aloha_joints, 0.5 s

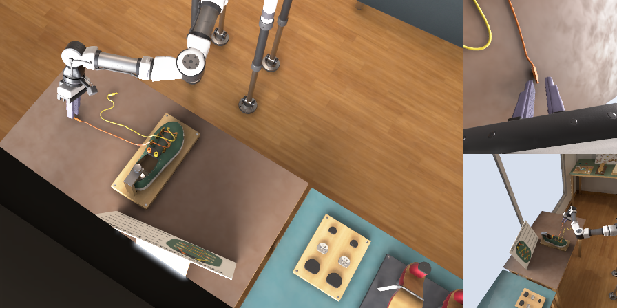R joints -19 77 87 90 135 89 -162, 852 -217 28, 51 12 -85, 86 1 51, 18. Torso joints 630. Base. Camera 1322 504 1699, -34 -10 -93, -48 87 8
[-0.334, 1.336, 1.518, 1.565, 2.351, 1.553, -2.820, 0.17, 0.630, 0.000, 0.000, 0.000]

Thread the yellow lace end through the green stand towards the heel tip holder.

[-0.422, 1.401, 1.564, 1.728, 2.357, 1.520, -2.625, 0.28, 0.630, 0.000, 0.000, 0.000]
